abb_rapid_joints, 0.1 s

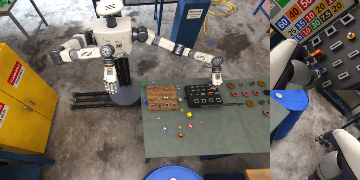R joints 113 18 -84 100 -103 94 -98, 520 19 1220, 0 0 -100, 100 0 0, 96, tips 15 -12 123, 21 106 124, 4 106 125, -13 107 122, -28 104 102. L joints 14 62 31 53 69 -76 -47, 438 759 963, 6 0 -100, -100 -2 -6, 0, tips 15 -39 124, 16 -54 125, 7 -45 63, -10 -42 56, -22 -42 51. Torso joints 730. Base. Camera 1036 154 2019, -50 -1 -86, 5 100 -4
T_ROB_R: MoveAbsJ [113.1,17.7,-84.3,100.3,-102.8,93.7,-98.4], vmax, fine, tool0;
T_ROB_R: g_MoveTo 96.0;
T_ROB_R: Set_thumb [15.0,-12.0,123.1];
T_ROB_R: Set_index [21.1,105.6,124.2];
T_ROB_R: Set_middle [3.9,106.3,125.3];
T_ROB_R: Set_ring [-12.5,106.7,121.6];
T_ROB_R: Set_little [-28.1,104.4,102.2];
T_ROB_L: MoveAbsJ [13.5,62.2,30.7,53.1,68.9,-75.8,-46.8], vmax, fine, tool0;
T_ROB_L: g_MoveTo 0.0;
T_ROB_L: Set_thumb [15.1,-38.7,123.9];
T_ROB_L: Set_index [16.3,-53.8,125.2];
T_ROB_L: Set_middle [6.5,-45.1,62.5];
T_ROB_L: Set_ring [-10.4,-42.1,56.3];
T_ROB_L: Set_little [-21.9,-41.6,50.9];
Set_torso [730.4];
Set_base [0.0,0.0,0.0];

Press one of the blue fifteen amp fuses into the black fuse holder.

T_ROB_L: MoveAbsJ [13.4,62.0,30.8,53.4,68.8,-75.7,-46.6], vmax, fine, tool0;
T_ROB_L: Set_thumb [16.2,-50.7,119.6];
T_ROB_L: Set_index [18.3,-41.7,120.3];
T_ROB_L: Set_middle [6.5,-45.1,62.3];
T_ROB_L: Set_ring [-10.6,-42.3,56.2];
T_ROB_L: Set_little [-21.4,-41.6,50.7];
Set_base [0.0,0.1,0.0];
